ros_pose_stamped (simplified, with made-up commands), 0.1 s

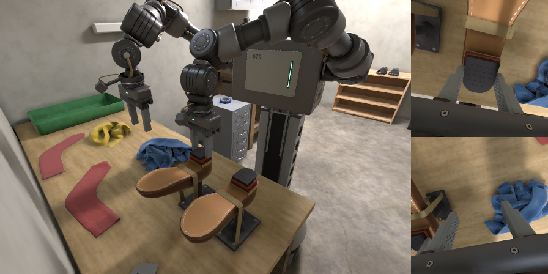R 620 -211 255, 1 0 -100, -13 -99 0, 67. L 558 -20 194, 2 0 -100, -12 -99 0, 46. Base. Camera 962 318 537, -68 -54 -49, -61 79 -3
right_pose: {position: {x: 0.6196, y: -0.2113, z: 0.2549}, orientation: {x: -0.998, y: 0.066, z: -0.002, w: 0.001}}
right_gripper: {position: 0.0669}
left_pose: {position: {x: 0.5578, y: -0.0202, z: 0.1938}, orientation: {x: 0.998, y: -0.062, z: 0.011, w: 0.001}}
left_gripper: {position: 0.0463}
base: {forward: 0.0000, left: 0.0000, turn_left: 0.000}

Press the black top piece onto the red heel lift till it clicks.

right_pose: {position: {x: 0.6222, y: -0.2112, z: 0.2543}, orientation: {x: -0.998, y: 0.066, z: -0.001, w: 0.001}}
left_pose: {position: {x: 0.5581, y: -0.0194, z: 0.1941}, orientation: {x: 0.998, y: -0.062, z: 0.000, w: 0.000}}
left_gripper: {position: 0.0324}
base: {forward: -0.0001, left: 0.0000, turn_left: 0.000}
